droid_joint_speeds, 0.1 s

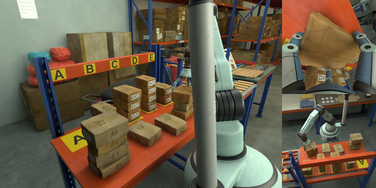R joints 48 25 96 14 66 -161, 314 -320 156, -6 23 -97, -25 94 24, 134, tips 0 -76 148, 65 36 148, -65 36 147. Torso joints 239. Base. Camera -238 573 545, 68 -63 -37, -68 -73 -2

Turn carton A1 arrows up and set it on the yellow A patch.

[-0.05, -0.19, 0.15, -0.07, -0.09, 0.18, 0.16, 0.000, 0.000, 0.000, 0.000, 0.000, 0.000, 0.000, 0.000, 0.000, 0.000, 0.000, 0.000, 0.00]
